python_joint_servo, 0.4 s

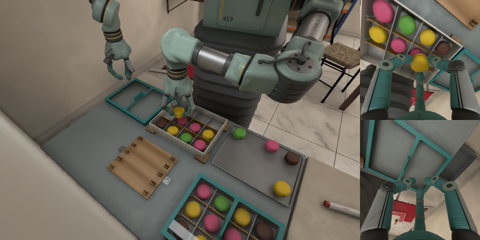R joints 107 83 -116 133 -125 98 -56, 318 -387 119, 0 0 -100, -23 -97 0, 21, tips 0 -19 147, 16 9 146, -16 9 147. L joints 77 -3 -87 95 -142 117 16, 389 -116 89, -1 0 -100, 74 -67 -1, 38, tips 0 27 147, 24 -12 147, -23 -13 147. Torso joints 465. Base. Camera 801 77 553, -60 -28 -75, -40 92 -2
right.servo_j([1.863, 1.443, -2.018, 2.321, -2.182, 1.716, -0.984])
right.gripper.move(0.021)
right.move_thumb(0.000, -0.019, 0.147)
right.move_index(0.016, 0.009, 0.146)
right.move_middle(-0.016, 0.009, 0.147)
left.servo_j([1.339, -0.060, -1.512, 1.661, -2.481, 2.045, 0.285])
left.gripper.move(0.038)
left.move_thumb(0.000, 0.027, 0.147)
left.move_index(0.024, -0.012, 0.147)
left.move_middle(-0.023, -0.013, 0.147)
torso.move(0.465)
base.move(0.000, 0.000, 0.000)

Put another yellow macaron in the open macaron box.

right.servo_j([1.866, 1.440, -2.016, 2.322, -2.180, 1.721, -0.981])
right.gripper.move(0.022)
right.move_index(0.017, 0.009, 0.147)
right.move_middle(-0.017, 0.009, 0.147)
left.servo_j([1.288, -0.189, -1.579, 1.538, -2.490, 1.957, 0.351])
left.gripper.move(0.023)
left.move_thumb(0.000, 0.024, 0.146)
left.move_index(0.020, -0.010, 0.146)
left.move_middle(-0.019, -0.011, 0.145)
torso.move(0.464)
